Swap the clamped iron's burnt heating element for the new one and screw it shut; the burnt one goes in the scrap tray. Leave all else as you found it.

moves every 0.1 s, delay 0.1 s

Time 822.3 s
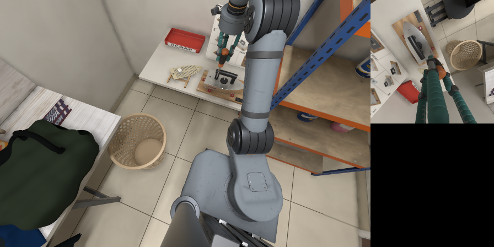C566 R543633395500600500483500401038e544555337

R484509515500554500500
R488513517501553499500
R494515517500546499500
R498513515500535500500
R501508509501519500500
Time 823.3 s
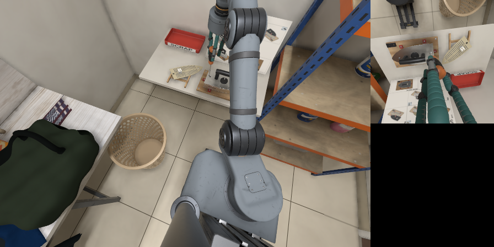C566 R536640405500600500403500475038e538567346

B503500500
B506500500
B508500500
B509500500
B507500500
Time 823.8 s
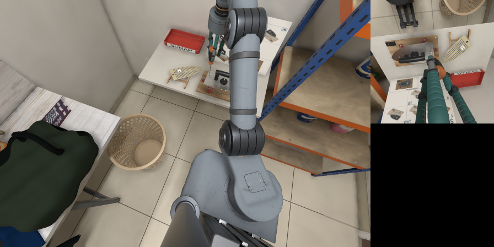C566 R536640405500600500403500475038e538567346

B505500500
hold
hold
R500500500
hold
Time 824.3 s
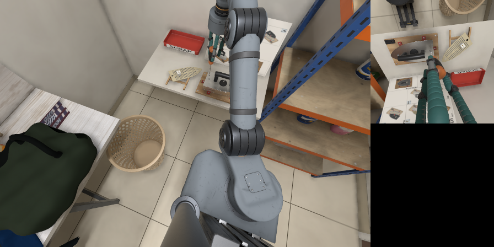C566 R536640405500600500403500475038e538567346

hold
hold
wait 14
R500501500500504500500
R500505501500522500500
R501509502500538500500
